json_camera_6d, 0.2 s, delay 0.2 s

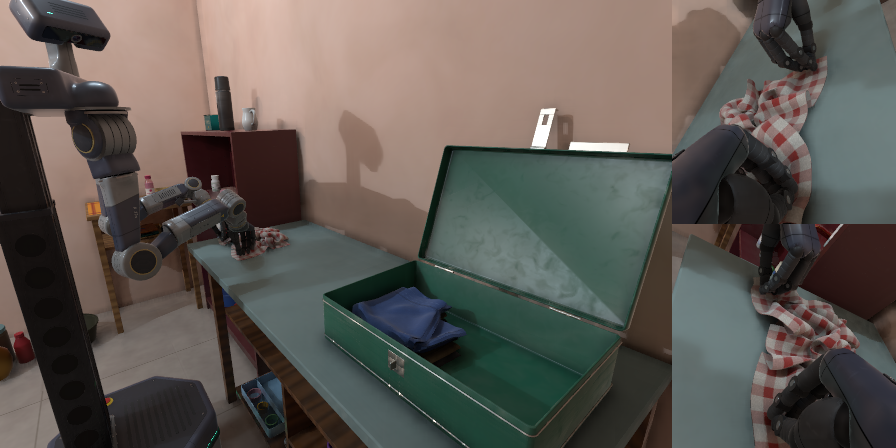R -336 98 1237, 3 95 32, -10 -32 94, 0, tips 14 46 123, 22 53 126, 4 51 125, -13 52 122, -28 53 109. L -454 56 1404, 13 96 23, -90 2 44, 0, tips 14 -49 120, 20 -55 125, 5 -53 123, -13 -52 122, -28 -53 109. Base. Camera 450, -3 -96 -28
{"right": {"position": [-0.336, 0.098, 1.237], "rotation": [-0.995, 0.058, -0.082, -0.096, -0.318, 0.943], "gripper": 0.000, "thumb": [0.014, 0.046, 0.123], "index": [0.022, 0.053, 0.126], "middle": [0.004, 0.051, 0.125], "ring": [-0.013, 0.052, 0.122], "little": [-0.028, 0.053, 0.109]}, "left": {"position": [-0.454, 0.056, 1.404], "rotation": [-0.418, 0.269, -0.868, -0.899, 0.016, 0.438], "gripper": 0.000, "thumb": [0.014, -0.049, 0.120], "index": [0.020, -0.055, 0.125], "middle": [0.005, -0.053, 0.123], "ring": [-0.013, -0.052, 0.122], "little": [-0.028, -0.053, 0.109]}, "base": [0.000, 0.000, 0.000]}

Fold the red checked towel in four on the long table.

{"right": {"position": [-0.336, 0.096, 1.237], "rotation": [-0.995, 0.062, -0.080, -0.094, -0.275, 0.957], "gripper": 0.020, "thumb": [0.015, 0.027, 0.124], "index": [0.021, 0.067, 0.126], "middle": [0.004, 0.067, 0.125], "ring": [-0.013, 0.065, 0.122], "little": [-0.028, 0.068, 0.109]}, "left": {"position": [-0.455, 0.046, 1.401], "rotation": [-0.419, 0.268, -0.868, -0.898, 0.016, 0.439], "gripper": 0.000, "thumb": [0.015, -0.043, 0.124], "index": [0.021, -0.051, 0.125], "middle": [0.004, -0.052, 0.125], "ring": [-0.012, -0.051, 0.122], "little": [-0.027, -0.052, 0.109]}, "base": [0.000, 0.000, 0.000]}
